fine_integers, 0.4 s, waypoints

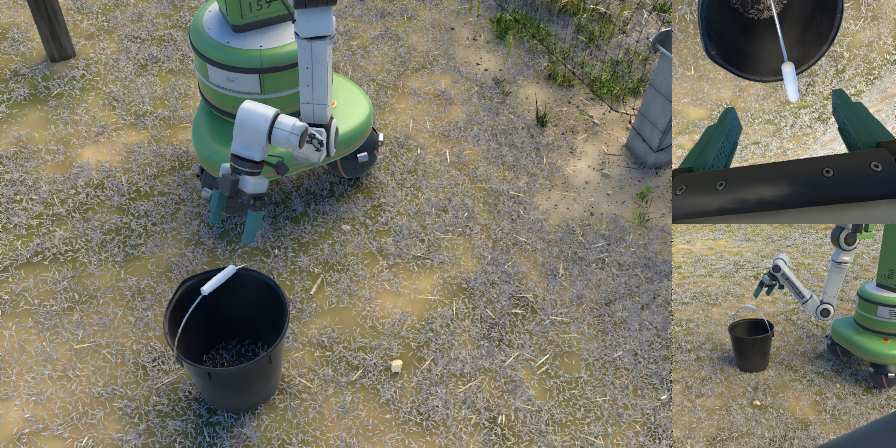R 621 -315 480, 30 -43 -85, 91 39 13, 94. Camera 1576 -503 1534, -61 27 -74, 41 91 -1
62100,-31527,48004,14708,21531,-2630,9400

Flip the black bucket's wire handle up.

done
